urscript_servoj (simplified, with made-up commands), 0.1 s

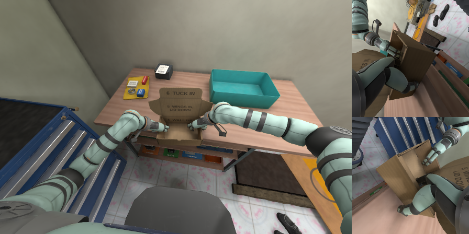R joints 65 45 -74 96 90 -51 -25, 480 -64 818, 26 -8 -96, -6 99 -10, 47, tips 13 8 104, 18 63 105, 4 71 105. L joints 21 34 -23 112 75 -78 -35, 452 134 823, 41 1 -91, -7 100 -2, 21, tips 13 -27 103, 17 -61 105, 3 -60 105. Torso joints 251. Base. Head 6 46. Camera 129 9 1370, 61 8 -79, 11 -99 -1
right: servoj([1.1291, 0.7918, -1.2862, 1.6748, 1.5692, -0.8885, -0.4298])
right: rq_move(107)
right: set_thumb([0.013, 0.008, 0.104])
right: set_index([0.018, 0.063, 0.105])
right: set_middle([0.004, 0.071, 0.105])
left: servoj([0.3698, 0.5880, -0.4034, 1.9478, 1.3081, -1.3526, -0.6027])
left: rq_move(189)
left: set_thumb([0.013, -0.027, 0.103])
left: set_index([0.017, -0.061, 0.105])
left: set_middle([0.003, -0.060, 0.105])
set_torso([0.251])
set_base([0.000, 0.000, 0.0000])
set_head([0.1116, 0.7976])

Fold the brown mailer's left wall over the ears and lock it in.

right: servoj([1.1276, 0.7828, -1.2989, 1.6587, 1.5507, -0.8974, -0.4255])
right: rq_move(114)
right: set_index([0.019, 0.059, 0.105])
right: set_middle([0.004, 0.070, 0.105])
left: servoj([0.3769, 0.5898, -0.4063, 1.9404, 1.2977, -1.3627, -0.5908])
left: rq_move(238)
left: set_thumb([0.014, -0.037, 0.100])
left: set_index([0.017, -0.046, 0.101])
left: set_middle([0.003, -0.053, 0.102])
set_base([0.000, 0.000, -0.0002])
